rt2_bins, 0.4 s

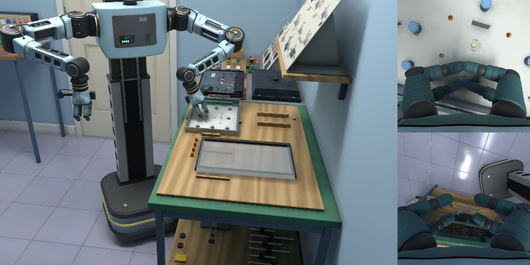R 372 -290 110, -1 -1 -100, -97 26 0, 28, tips 19 -22 109, 19 22 109, -19 23 109, -19 -23 109. L 338 255 28, 10 40 -91, 97 -26 0, 0, tips 19 6 108, 19 -7 108, -19 -11 109, -19 11 109. Base. Camera 1775 -388 777, -81 35 -47, 38 92 2

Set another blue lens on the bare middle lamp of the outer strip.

0 128 128 128 128 128 128 190 128 128 128 128 128 128 128 128 128 128 128 128 128 128 128 128 128 128 202 128 141 129 128 115 130 128 117 129 128 139 129 128 128 128
